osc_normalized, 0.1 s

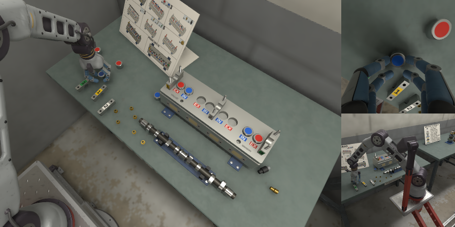R 750 351 907, 0 0 -100, 69 -72 0, 30, tips 19 -23 146, 18 23 146, -18 18 145, -18 -18 145. Base. Camera 558 -249 1639, 32 28 -91, 65 -76 -1

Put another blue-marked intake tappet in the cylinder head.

[0.000, 0.000, 0.000, 0.000, 0.000, 0.000, 0.78, 0.000, 0.012, -0.008, 0.000, -0.014, -0.007, 0.000, -0.015, -0.008, 0.000, 0.015, -0.008, 0.000, 0.000, 0.000]
